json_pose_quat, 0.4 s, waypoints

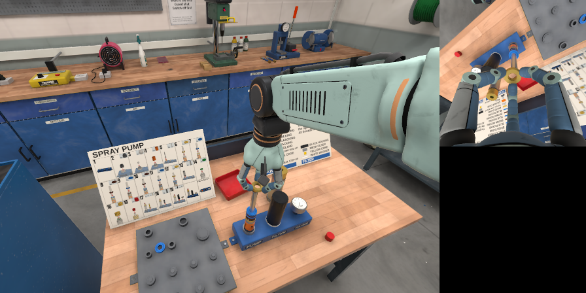R 410 122 266, 1 0 -100, 63 78 1, 26, tips 0 -22 146, 19 11 146, -18 10 146. Base. Camera 63 213 669, 78 2 -62, 3 -100 0
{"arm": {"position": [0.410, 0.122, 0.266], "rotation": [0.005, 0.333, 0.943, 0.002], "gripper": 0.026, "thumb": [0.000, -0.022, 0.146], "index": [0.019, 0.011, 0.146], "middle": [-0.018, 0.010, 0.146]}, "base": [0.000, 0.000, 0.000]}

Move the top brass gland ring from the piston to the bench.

{"arm": {"position": [0.388, -0.037, 0.262], "rotation": [0.004, 0.423, 0.906, -0.002], "gripper": 0.012, "thumb": [0.000, -0.015, 0.143], "index": [0.008, 0.006, 0.141], "middle": [-0.010, 0.004, 0.142]}}
